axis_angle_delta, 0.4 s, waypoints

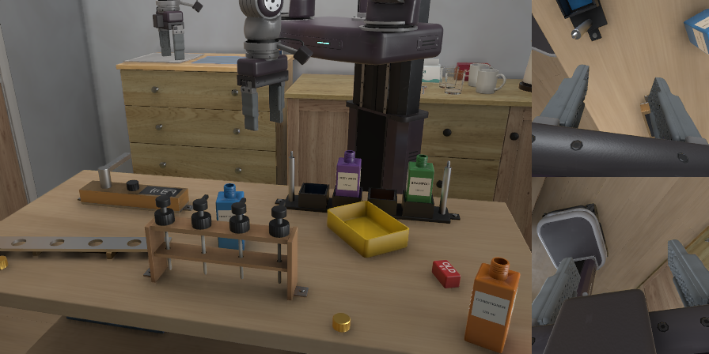R 355 -393 261, 0 0 -100, 0 -100 0, 94. L 414 216 202, -1 0 -100, 96 27 0, 63. Base. Camera 899 999 453, -49 -79 -38, -85 53 -2

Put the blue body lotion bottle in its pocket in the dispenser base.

right position: 0.0 0.1 0.0; rotation: -0.97 -0.25 -0.08 0.1
left position: 9.2 6.1 -1.2; rotation: 0.00 -0.01 1.00 28.3
